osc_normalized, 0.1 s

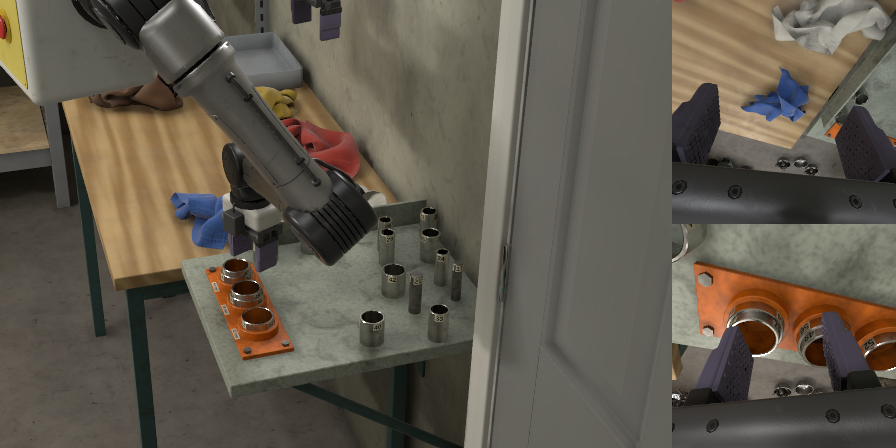R 262 -70 76, 0 0 -100, 20 -98 0, 57. L 562 239 329, 0 0 -100, 0 -100 0, 94. Camera -450 -1513 1057, 45 74 -50, 86 -51 1

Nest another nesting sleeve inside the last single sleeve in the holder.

[0.027, 0.036, 0.002, 0.000, 0.000, 0.114, -0.22, 0.000, 0.000, 0.000, 0.000, 0.000, 0.000, -1.00]
